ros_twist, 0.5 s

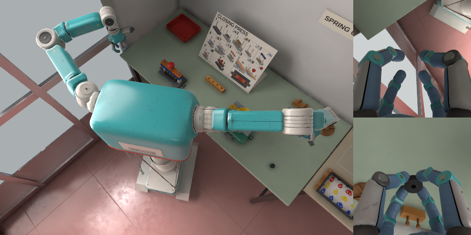R 151 -752 121, 1 0 -100, 80 59 1, 19, tips 0 -14 123, 17 0 123, 0 18 123, -16 0 123. L 415 269 275, 0 0 -100, -34 -94 0, 32, tips 0 23 123, 23 0 123, 0 -22 123, -23 0 123. Base. Camera -342 -263 1258, 37 13 -92, 21 -98 -6

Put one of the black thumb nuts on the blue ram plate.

right_twist: {linear: {x: 0.133, y: 0.189, z: 0.008}, angular: {x: 0.01, y: 0.01, z: 0.70}}
right_gripper: {position: 0.004}
right_thumb: {thumb_x: 0.000, thumb_y: 0.000, thumb_z: 0.000}
right_index: {index_x: 0.000, index_y: 0.000, index_z: 0.000}
right_middle: {middle_x: 0.000, middle_y: 0.000, middle_z: 0.000}
right_ring: {ring_x: 0.000, ring_y: 0.000, ring_z: 0.000}
left_twist: {linear: {x: 0.000, y: 0.000, z: 0.000}, angular: {x: 0.00, y: 0.00, z: 0.00}}
left_gripper: {position: 0.031}
left_thumb: {thumb_x: 0.000, thumb_y: 0.000, thumb_z: 0.000}
left_index: {index_x: 0.000, index_y: 0.000, index_z: 0.000}
left_middle: {middle_x: 0.000, middle_y: 0.000, middle_z: 0.000}
left_ring: {ring_x: 0.000, ring_y: 0.000, ring_z: 0.000}
cmd_vel: {linear: {x: 0.000, y: 0.000}, angular: {z: 0.000}}
